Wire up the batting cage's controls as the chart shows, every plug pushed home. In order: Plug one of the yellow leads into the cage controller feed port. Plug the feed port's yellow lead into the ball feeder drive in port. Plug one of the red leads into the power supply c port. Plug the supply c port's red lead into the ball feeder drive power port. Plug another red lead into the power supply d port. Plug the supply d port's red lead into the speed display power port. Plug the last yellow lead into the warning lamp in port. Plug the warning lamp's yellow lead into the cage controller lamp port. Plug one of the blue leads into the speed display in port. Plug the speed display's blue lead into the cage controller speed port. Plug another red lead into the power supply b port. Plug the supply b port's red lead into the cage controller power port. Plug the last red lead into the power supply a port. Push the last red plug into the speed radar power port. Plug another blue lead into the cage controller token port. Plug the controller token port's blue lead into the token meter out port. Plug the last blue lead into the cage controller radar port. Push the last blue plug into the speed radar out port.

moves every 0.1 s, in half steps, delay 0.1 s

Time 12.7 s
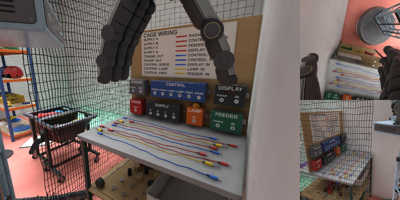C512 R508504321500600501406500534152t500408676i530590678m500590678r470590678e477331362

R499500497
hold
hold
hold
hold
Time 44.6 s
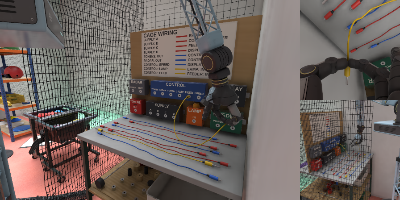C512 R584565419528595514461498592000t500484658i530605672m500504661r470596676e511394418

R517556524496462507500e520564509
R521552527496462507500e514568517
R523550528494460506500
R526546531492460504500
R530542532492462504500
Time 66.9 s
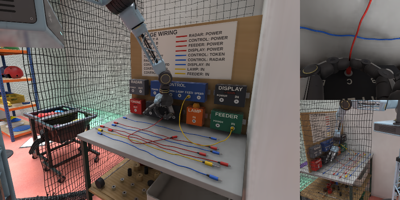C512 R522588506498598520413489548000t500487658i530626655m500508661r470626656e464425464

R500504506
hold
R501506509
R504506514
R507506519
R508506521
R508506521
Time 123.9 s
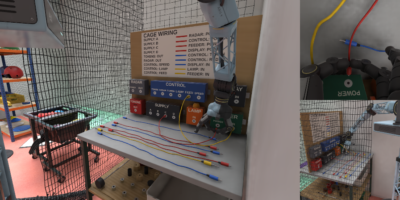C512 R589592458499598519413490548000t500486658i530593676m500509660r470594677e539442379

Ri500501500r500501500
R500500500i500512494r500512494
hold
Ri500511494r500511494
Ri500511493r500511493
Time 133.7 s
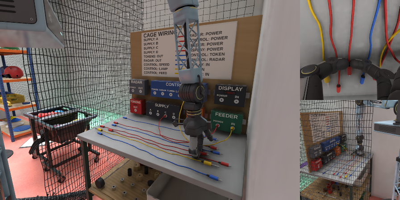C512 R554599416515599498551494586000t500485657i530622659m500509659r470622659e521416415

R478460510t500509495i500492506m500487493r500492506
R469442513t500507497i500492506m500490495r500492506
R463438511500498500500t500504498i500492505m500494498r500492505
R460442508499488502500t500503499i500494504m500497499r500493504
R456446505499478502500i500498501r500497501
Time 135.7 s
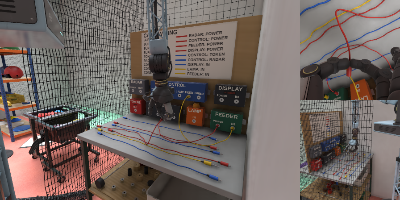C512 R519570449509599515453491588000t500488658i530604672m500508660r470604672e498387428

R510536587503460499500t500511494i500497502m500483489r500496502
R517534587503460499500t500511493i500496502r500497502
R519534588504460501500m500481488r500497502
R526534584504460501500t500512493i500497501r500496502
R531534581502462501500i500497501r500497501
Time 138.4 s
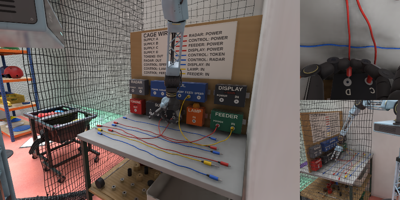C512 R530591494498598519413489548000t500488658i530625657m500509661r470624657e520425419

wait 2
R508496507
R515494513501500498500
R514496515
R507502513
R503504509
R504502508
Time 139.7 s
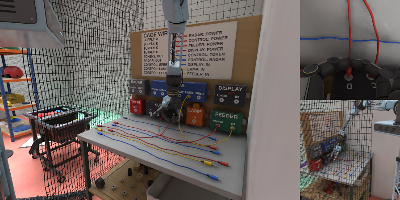C512 R533590497499598519413490548000t500488659i530625657m500509661r470624657e520426419

R504482508
R507488513i500503497r500502498
R508492515
R508494513t500506497
Ri500503497
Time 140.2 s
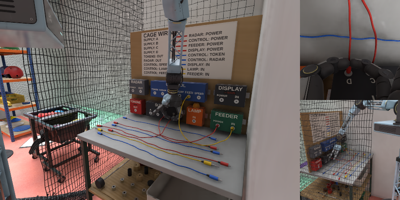C512 R533587497499598519413490548000t500487659i530626656m500509661r470626656e521425418

hold
Rt500506496
hold
R508494515
R510496520
R512496523
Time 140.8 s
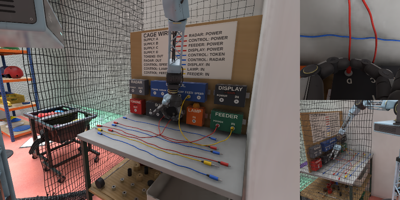C512 R533587498498598518413490548000t500487659i530627655m500509661r470626655e521425418

R510496520
hold
R509494518
R505494510
R501496504
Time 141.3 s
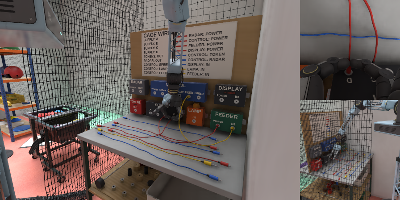C512 R534588498499598518413490548000t500487659i530627655m500509661r470626655e521426419

R501496503
hold
hold
R499498502t500499499i500498502m500504499r500498501
R500498500t500495499m500508499
Rt500493499m500511499r500499501
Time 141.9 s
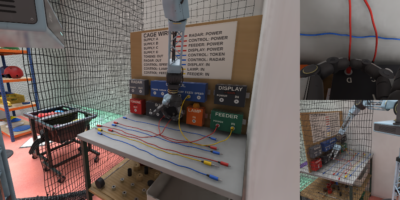C512 R534587498499598519413490548003t500486658i530626656m500512660r470624657e520425419

Rt500493499i500499501m500506500
R499500497t500496499
Rt500499500m500499500
Rt500501500
R499498497
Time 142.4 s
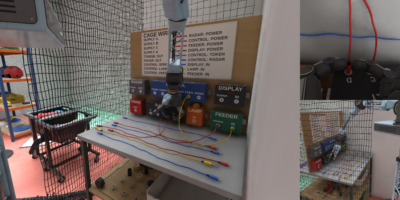C512 R534587498499598519413490548014t500480657i530625657m500517660r470625657e520425419

hold
hold
R500500500
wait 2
R499500497
R495498494
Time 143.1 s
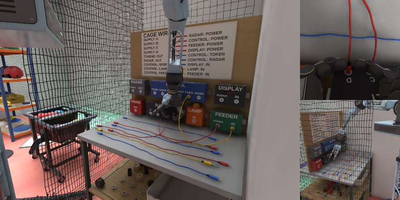C512 R533587498499598519413490548013t500481657i530625657m500517660r470625657e520424419

R492494487
R486488477
R482478465
R475468459
R468458450498494499500
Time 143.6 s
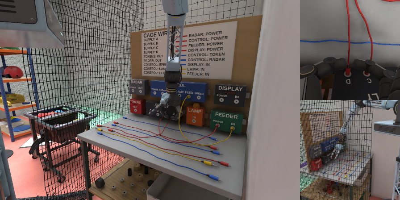C512 R530584492499598520413490548013t500481657i530625657m500517660r470625657e520419418

R457454444496486499500
R440456452493476496500
R421468465491470495500
R405482489492464493500
R398496506492462493500
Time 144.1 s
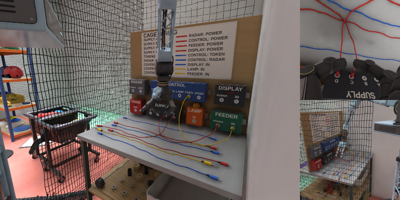C512 R516574481499599516405494532013t500481657i530625657m500517660r470625657e512401421

R398500516494462494500
R400502517494462494500
R403502514495462494500
R403502514497462497500
R408502513497462497500
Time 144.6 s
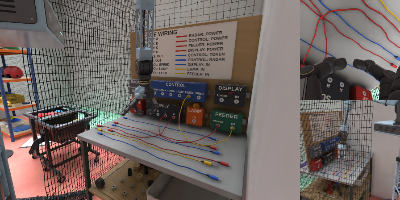C512 R490574484501599512400501498013t500481657i530625657m500517660r470625657e491395439

R414502513499462497500
R414502513499462497500
R416502513498462499500
R419502512500462500500
R424502510499462502500
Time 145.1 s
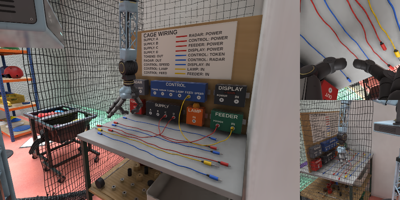C512 R466575487498599510408502461013t500481657i530625657m500517660r470625657e471393452

R423500511499460502500
R427500513499460502500
R427502511499462504500
R427502511499462504500e515516500
R432502510499462504500e519520500
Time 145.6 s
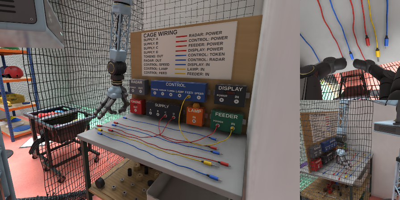C512 R447575490493599508427500432013t500481657i530625657m500517660r470625657e470396454

R432502510499462504500
R432502510498462506500
R434502509498462506500
R436502509498462506500
R436504509497462503500
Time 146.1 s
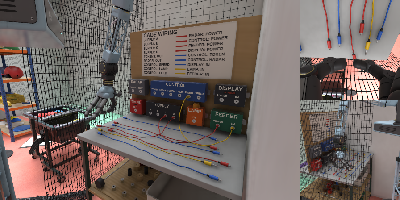C512 R431576492488599503452497413013t500481657i530625657m500517660r470625657e475402453

R448518507497466503500
R463534505497470503500
R482548503499482504500
R493548502
R498532499
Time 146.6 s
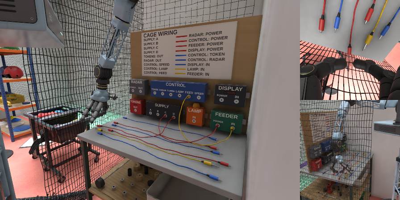C512 R421584493485599497475493403013t500481657i530625657m500517660r470625657e478417456

hold
hold
R503498499
hold
hold
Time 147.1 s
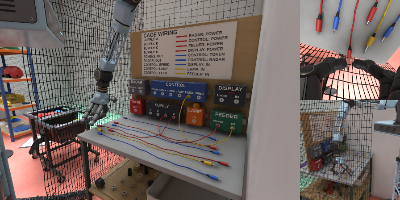C512 R421586493485599497475494404013t500481657i530625657m500517660r470625657e478418457

R508520494t500499500m500501500
R516538488500502500500
R519548487
R514542490
R506538495
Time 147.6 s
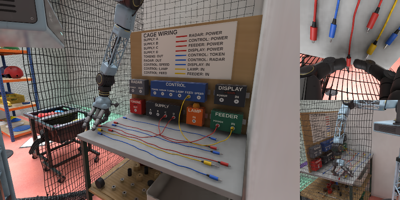C512 R424593491485599497474493404014t500480657i530625657m500518660r470625657e478422457

R503532499
R501522498
hold
R501502498t500499502
hold
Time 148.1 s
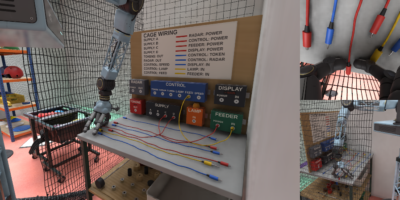C512 R424598491485599498474494404014t500480656i530625657m500518660r470625657e477427458

Rt500500502m500499501
Rt500504501m500496500
Rm500495500
Rm500495500
Rt500503501m500495500
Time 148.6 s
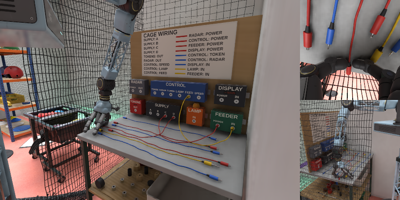C512 R424598491485599498474494404007t500484657i530625657m500514660r470625657e477427459

Rt500503501m500495500
Rt500503501m500495500
Rt500501500m500497499
R499500497t500502499i500498502m500495497r500496503
R509484492i500496503r500494505
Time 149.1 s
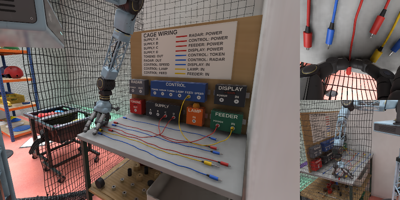C512 R424598491485599498474494404001t500486657i530625657m500510660r470624657e477427458

R519462487i500496503r500494505
R527444481i500497503m500495498r500495504
R532442479500502500500t500503499i500492506m500495498r500493505
R538444474499508497500m500495497r500492506
R548448469499514497500t500504498i500492506m500494497r500492505
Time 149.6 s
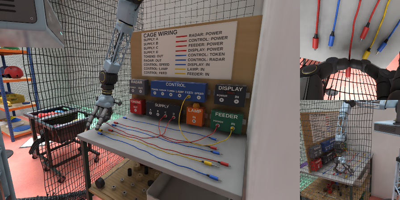C512 R432586487486599498471494404000t500486657i530615665m500508659r470613666e482414453

R562452457497522495500t500505498i500492505m500493496r500492505e521438467
R578456447497526495500i500492505m500492496r500492505e522436463
R586458441497528495500t500506497i500492505m500491495r500492505e518434462
R586458439497528495500i500492505m500490495r500492504e519436460
R586460439497528495500t500507497m500489494
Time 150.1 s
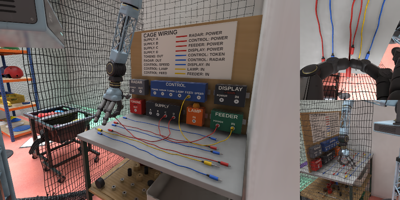C512 R451575474490599500450495413000t500487658i530603672m500508660r470601673e486397444

R588460442497530495500t500507496i500497501m500488493r500498501
R588460442497530495500t500508496r500501500
R588460442495530494500t500508495i500499500m500486492r500501500
R588460442495530496500t500509495m500486491
R589460442497532497500i500498501m500485491r500498501
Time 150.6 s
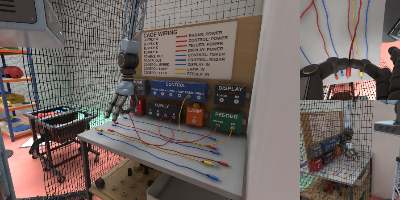C512 R474564460494600500429496430000t500487658i530600674m500508660r470600674e494384430

R593464445497532497500t500507496i500496502m500489494r500496502
R597468453499532497500t500506497i500496502m500491495
R602474461499534497500r500497501
R608478469499534497500i500498501
R608482477499534497500r500499500
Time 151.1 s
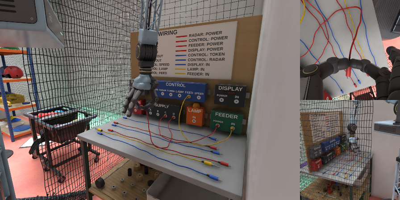C512 R496557449496600500413497451000t500487658i530596676m500508660r470595676e505378413

R608486482499534497500
R612488485501536498500
R613490487501536498500
R613492487501536498500m500490494
R612492489503536499500
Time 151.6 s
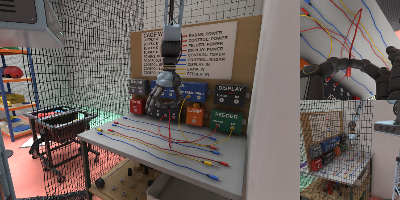C512 R525553445497600501402497481000t500487658i530595676m500508660r470595676e518380394

R613492487503536499500
R613490487503538497500t500508496m500488493
R611490489503538497500t500509495m500486492
R610490491501538496500t500510494m500484490
R611494495501538496500t500511493m500482488
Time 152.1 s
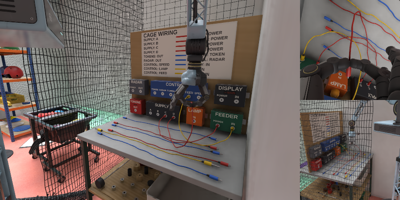C512 R557551442499600503402499518000t500487658i530595676m500508661r470595676e527387380

R610500505503538497500t500512492m500480487
R606504523503538497500
R598508535503536497500
R582508545501524496500
R565506546501512496500
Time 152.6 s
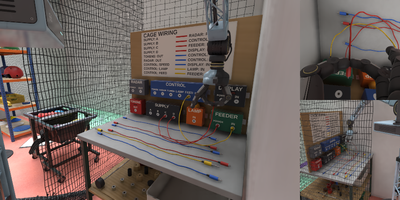C512 R581552448501600505411499546000t500487658i530595676m500508661r470595676e531397380

R546502548
R532502544501500498500
R516500528t500511493i500499500m500482488r500499500
Rt500508495i500498501m500488492r500498501
Rt500506496m500490494r500499501
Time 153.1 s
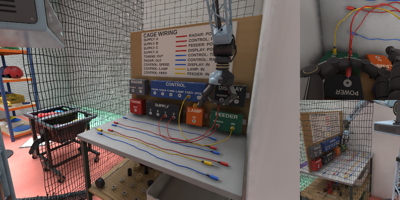C512 R590553457502600505412500548000t500487658i530594676m500508661r470594676e532407387

hold
Ri500509496r500508496
Ri500512494r500512494
Ri500512494r500512494
Ri500511493r500511493
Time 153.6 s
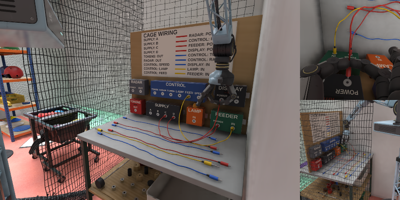C512 R590552457503600505412500548000t500487658i530602673m500508661r470602673e532407387

Ri500511493r500511493
Ri500511492r500511493
Ri500510492r500511492
R500500500i500510492r500509493
hold
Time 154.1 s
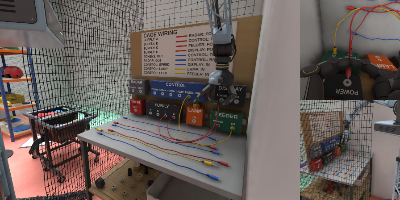C512 R590552457503600505412500548000t500487658i530619662m500508661r470619662e532407387

hold
R506494508500498500500
R510490514
R510494514
R509502511
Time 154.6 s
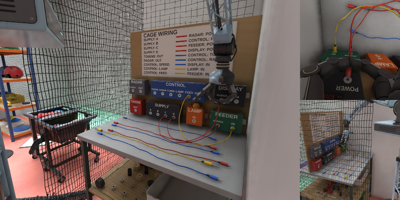C512 R591551459502600505412500547000t500487658i530624657m500508661r470623659e532408387

R506506508
R504506508
R502500507
R501494504
R501488504
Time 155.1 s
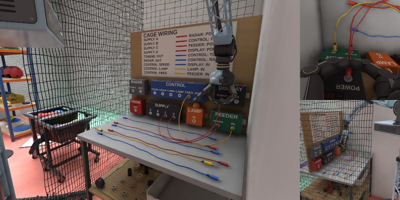C512 R592552461502600505412500547000t500487658i530624657m500508661r470623659e532410389

R502488507
R503488509
R503488511
R506490514
R508494515
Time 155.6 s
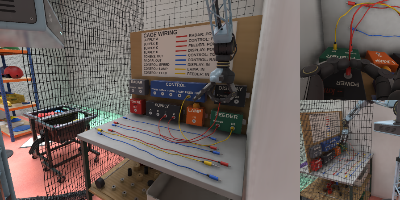C512 R592550461502600504412500548000t500487659i530624657m500508661r470623659e532409389

Ri500502498r500504496
hold
R505496512
Rr500504496
hold
R506494514
